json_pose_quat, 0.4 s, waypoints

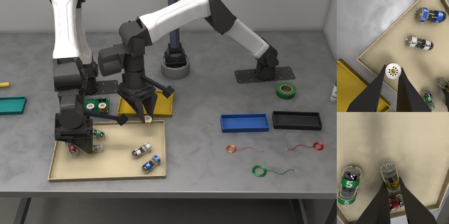R 340 -281 20, 15 -15 -98, 99 7 14, 21. L 291 -112 72, 23 0 -97, 53 -84 12, 24. Camera 1167 -111 955, -71 5 -70, 9 100 -2
{"right": {"position": [0.340, -0.281, 0.020], "rotation": [0.105, 0.683, 0.722, -0.004], "gripper": 0.021}, "left": {"position": [0.291, -0.112, 0.072], "rotation": [0.032, 0.953, 0.281, 0.110], "gripper": 0.024}}

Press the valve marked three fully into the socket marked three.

{"right": {"gripper": 0.011}, "left": {"position": [0.268, -0.104, 0.087], "rotation": [0.066, 0.845, 0.529, -0.041], "gripper": 0.014}}
